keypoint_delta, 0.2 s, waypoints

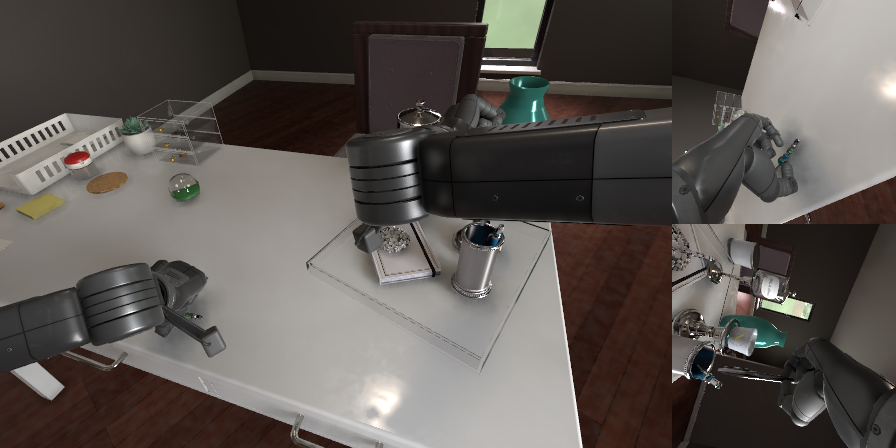R 193 237 396, 91 39 17, -11 -16 98, 0, tips 13 38 105, 19 53 108, 6 45 63, -11 43 56, -22 42 51. L -290 468 363, -45 88 14, -30 0 -95, 15, tips 17 -26 107, 17 -68 108, 7 -44 74, -10 -40 66, -21 -39 59. Camera 479, -5 63 77, 100 7 0

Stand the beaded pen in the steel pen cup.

R499498497500503494501497502t508522483i505480485m500500500r500500500l500501501 L499506500502501504499501496t500500500i500500500m500500500r500500500l500500501
